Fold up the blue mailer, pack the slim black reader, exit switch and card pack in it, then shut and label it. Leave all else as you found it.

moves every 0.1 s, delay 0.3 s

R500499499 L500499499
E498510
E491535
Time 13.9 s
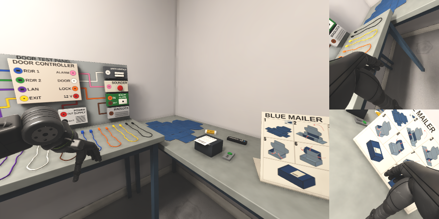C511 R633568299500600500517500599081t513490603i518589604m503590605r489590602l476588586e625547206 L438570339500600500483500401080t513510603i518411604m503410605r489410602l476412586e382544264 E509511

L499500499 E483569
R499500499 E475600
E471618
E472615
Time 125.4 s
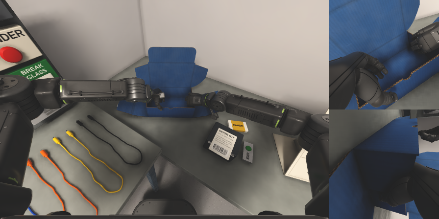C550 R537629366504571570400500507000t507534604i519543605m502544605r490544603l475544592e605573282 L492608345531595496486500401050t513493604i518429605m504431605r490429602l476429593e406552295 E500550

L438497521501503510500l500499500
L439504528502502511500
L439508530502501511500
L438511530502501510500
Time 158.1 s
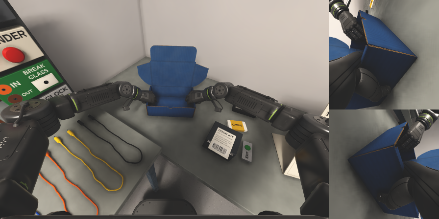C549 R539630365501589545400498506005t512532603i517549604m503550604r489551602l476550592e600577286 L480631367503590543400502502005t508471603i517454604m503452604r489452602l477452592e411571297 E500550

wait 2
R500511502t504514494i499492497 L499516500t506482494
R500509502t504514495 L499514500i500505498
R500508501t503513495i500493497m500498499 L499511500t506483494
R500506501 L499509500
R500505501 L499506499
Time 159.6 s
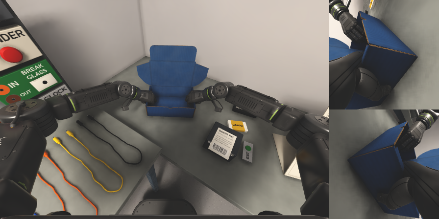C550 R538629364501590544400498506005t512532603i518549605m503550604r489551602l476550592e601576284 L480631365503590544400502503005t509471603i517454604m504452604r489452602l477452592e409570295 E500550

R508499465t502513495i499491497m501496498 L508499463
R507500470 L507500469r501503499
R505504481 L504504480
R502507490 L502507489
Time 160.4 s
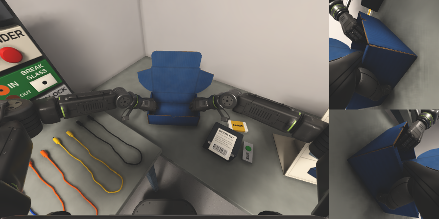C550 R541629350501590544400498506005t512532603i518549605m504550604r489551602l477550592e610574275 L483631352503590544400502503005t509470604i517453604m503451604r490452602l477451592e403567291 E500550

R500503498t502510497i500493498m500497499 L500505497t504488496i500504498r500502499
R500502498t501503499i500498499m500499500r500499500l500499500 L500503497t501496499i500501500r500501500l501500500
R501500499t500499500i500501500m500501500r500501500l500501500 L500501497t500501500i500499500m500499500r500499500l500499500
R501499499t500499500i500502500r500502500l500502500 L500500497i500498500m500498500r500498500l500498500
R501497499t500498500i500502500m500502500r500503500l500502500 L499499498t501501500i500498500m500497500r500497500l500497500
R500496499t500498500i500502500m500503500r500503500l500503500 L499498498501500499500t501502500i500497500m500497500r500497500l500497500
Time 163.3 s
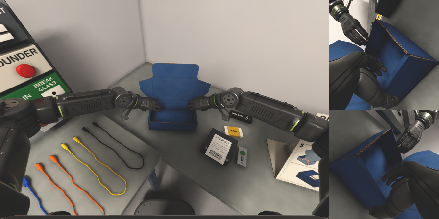C550 R542627350501590544400498506053t513506604i518572605m504572606r489572602l477574592e611572275 L483629351504590544400503503052t512493605i518428605m503428605r489427602l477425592e402566291 E500550

R499474499e498473501 L500473498e501474500
R499476499e497473502 L500476498e502474501
R499482499e498480502 L500483498e502479500
Le502489501
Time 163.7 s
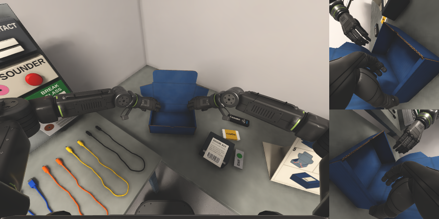C550 R542627350501590544400498506053t513506604i518572605m504572605r489572602l477574592e611571275 L483629351504590544400503503052t512493605i518428605m503428605r489427602l477425592e402565291 E500550

hold
R500499499
hold
L499498499
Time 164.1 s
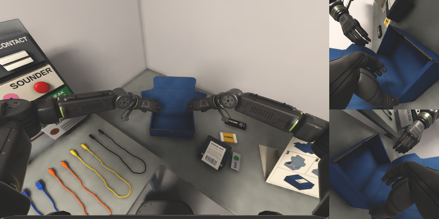C550 R542629350501590544400498506053t513506604i518572605m504572606r489572602l477574592e610573275 L483631351504590544400503503052t512493605i518428605m503428605r489427602l477425592e403567291 E500550

hold
R500499498t500499500i500501500m499502500r500501500l500501500 L499496499t500499500i500503500m500502500r500502500l500502500
R506501496499506501500t500493500i500507500m499507500r500507500l499506498 L494483496497496498500t500493500i500508500m500508500r500508500l500508500
R513504494499514502500t500490500i500510500m500511500r500510500l499508497 L488465492493492495500t500489500i500511500m500512500r500512500l500512500
R520506492498521503500i500509500 L482450488490488492500t500490500i500505500m500505500r500507500l500505500
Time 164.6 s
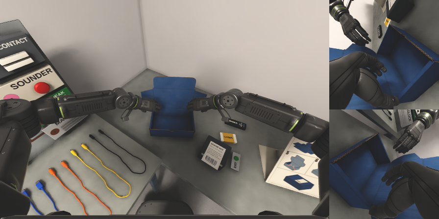C550 R542629350501590544400498506053t513506604i518572605m504572606r489573602l477575592e610573275 L483630351504590544400503503052t512493605i518429605m503428605r489428602l477426592e402567291 E500550

R523507490498524503500t500495500 L479443486488486491500t500497500i500505500m500505500r500505500l500504500
R523507490498525503500l500502499 L478442486487486491500i500501500m500501500l500502500
R523507491498525504500 L478441486487486491500t500496499i500504500m500503500e478475481
R523507491498526504500 L478441487487486491500t500498500i500501500l500501500
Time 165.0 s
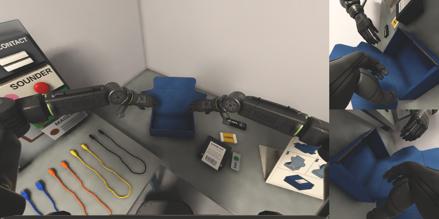C550 R547630348506591542403496524074t513496604i518583605m504582606r489582602l476582589e614573270 L478618348506593536401510492033t513483605i518437605m503437605r489437602l477435592e396561286 E500550

R524507491497526504500 L479443487488487492500t500494499i500503500
R524507491497526503500 L485457490491490494500t500499500i500499500
R524507491498525503500 L491475493494494496500i500499500
R524508491498525503500 Lt500502500i500499500
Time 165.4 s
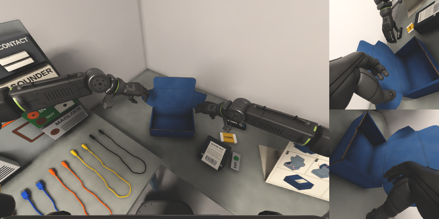C550 R555633345514592536414493550074t513496604i518583605m504583606r489582602l477582589e617574264 L471600344510596524405517475028t513481605i518440605m503440605r489439602l477437592e389554280 E500550

R524508492498525504500
R524508492498526504500 Lt500501500
R524507492498526504500
R527507496498526503500
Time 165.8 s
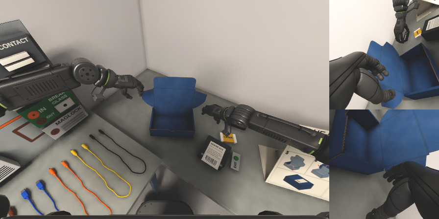C550 R563636342519594529431492572074t513496604i518583605m504583606r489582602l477582589e619576259 L469594342513597520407518469029t512481604i518440605m503440605r489439602l477437592e387552278 E500550

R531507502498525503500
R534508508498525503500
R535508510497525503500
R535508511497526503500
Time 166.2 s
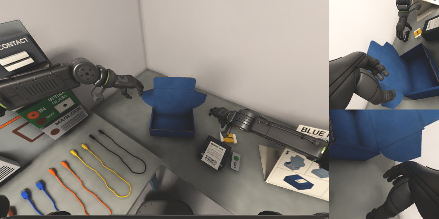C550 R571638341522595521454491589074t513496604i518583605m504583606r489582602l477582589e619578256 L469594342513597520407518469029t512482604i518440605m503440605r489439602l477437592e387552278 E500550

R535507511498526503500
R535507511498526503500
R535507511498525503500e495504508
R535507511498525503500
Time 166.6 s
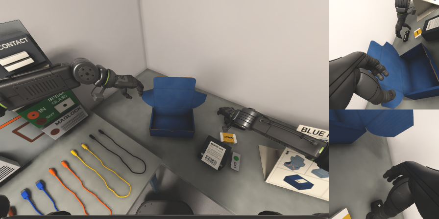C550 R583641344523597511481493598074t513496604i518583605m504583606r489582602l477582589e619580256 L469594342513597520407518469029t512482604i518440605m503440605r489439602l477437592e387552278 E500550

R535507511498525503500
R535507511498525503500
R536507511498525503500
R535508511498525503500
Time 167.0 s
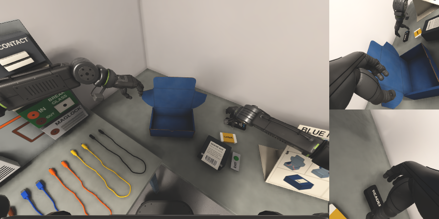C550 R594644348521598503509495599074t513496604i518583605m504583606r489582602l477582589e617581259 L469593342513597520407518469029t512482604i518440605m503440605r489439602l477437592e387552278 E500550

R535507511498525503500
R525505507498519502500
hold
R505500501
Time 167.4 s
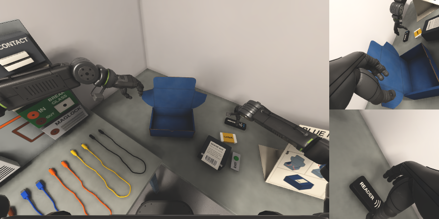C550 R605646351517598495536499593074t513496604i518583605m504583606r489582602l477582589e614583262 L469593342513597520407518469029t512482604i518440605m503440605r489439602l477437592e387552278 E500550

hold
hold
hold
R501512500501499500500t500506500i500495500m500496500r501495500l500495502
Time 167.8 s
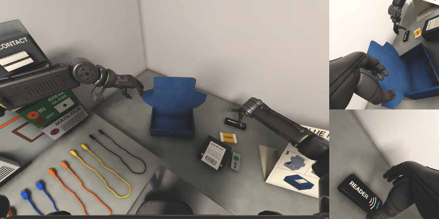C550 R609647352516598492545500589074t513496604i518583605m504583606r489582602l477582589e613584264 L469593342513597520407518469029t512482604i518440605m503440605r489439602l477437592e387552278 E500550

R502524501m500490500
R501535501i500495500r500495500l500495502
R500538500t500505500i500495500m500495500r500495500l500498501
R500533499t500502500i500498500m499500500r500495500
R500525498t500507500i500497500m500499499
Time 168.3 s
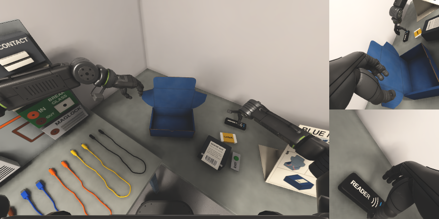C550 R609655353516598492544500590061t513502604i518577605m504574606r490577602l477575592e611587265 L469593342513597520407518469029t512482604i518440605m503440605r489439602l477437592e387552278 E500550

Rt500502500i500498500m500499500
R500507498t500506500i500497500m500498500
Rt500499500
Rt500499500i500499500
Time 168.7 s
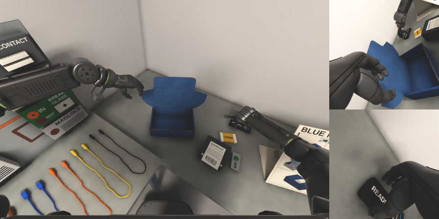C550 R609662353516598492544500590055t513506604i518574605m504573605r490573602l477575592e608591265 L469593342513597520407518469029t512482604i518440605m503440605r489439602l477437592e387552278 E500550

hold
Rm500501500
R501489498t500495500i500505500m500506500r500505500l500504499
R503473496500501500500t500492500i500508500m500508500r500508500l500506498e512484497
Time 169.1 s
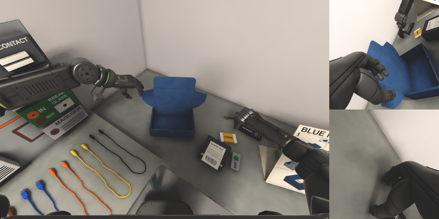C550 R609663353516598493544500590054t513506604i518572605m503572605r490573602l477575592e607591265 L469593342513597520407518469029t512482604i518440605m503440605r489439602l477437592e387552278 E500550

R512465489500506500500t500493500i500507500e518480492
R524469478500512500500
R535479468500518500500
R541486462499521500500
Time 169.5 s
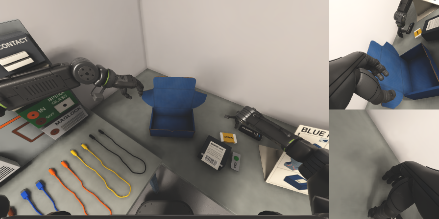C550 R610657352516598493546499589067t513500605i518579605m503579605r490580602l477580590e610588264 L469594342513597520407518469029t512482604i518440605m503440605r489439602l477437592e387552278 E500550

R536490466499518500500
R524493478499512500500
hold
R503498496500502500500
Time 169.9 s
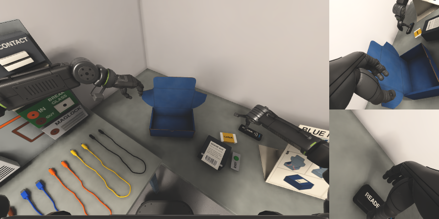C550 R622651341514598489562500578069t513498604i518580605m503580605r490581602l477581589e617582257 L469593342513597520407518469029t512482604i518440605m503440605r489439602l477437592e387552278 E500550

hold
hold
R500517497500497500500t500503500i500497500m500497500r500497500l500499501
R500533495500495500500t500505500i500495500m500495500r500495500l500497501
